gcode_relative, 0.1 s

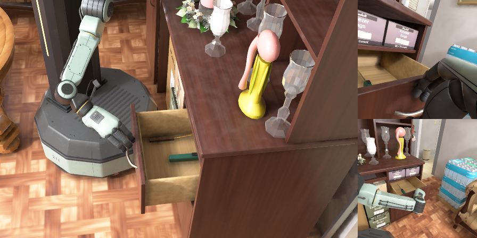R 409 -264 133, 43 30 -85, 90 -24 37, 40, tips 20 26 149, 27 84 149, 6 87 150, -16 87 145. Camera 1067 -1005 1360, -34 57 -75, 81 58 7

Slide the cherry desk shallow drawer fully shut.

G91 G1 X13.3 Y13.2 Z0.8 A0.0 B0.0 C0.0 S42.8
M100 (index) -0.2 1.0 -0.3
